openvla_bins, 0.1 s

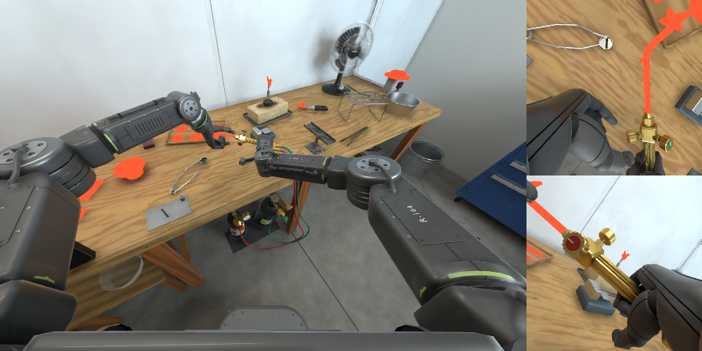R -16 -120 742, -11 9 99, 7 -99 10, 0, tips -7 20 101, 16 27 64, 8 28 52, -7 26 54, -15 25 56. L -125 -138 646, 80 0 60, 48 -60 -64, 26, tips 13 -12 105, 13 -65 105, 5 -37 62, -8 -33 55, -18 -32 50. Base. Head 0 49. Camera 1355, 0 -66 -75

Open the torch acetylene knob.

129 128 129 131 134 120 0 128 128 128 128 128 128 128 128 128 128 128 128 128 128 128 129 132 132 130 123 140 83 128 128 128 128 128 128 129 128 128 128 128 128 128 128 128 128 128 128 128 128
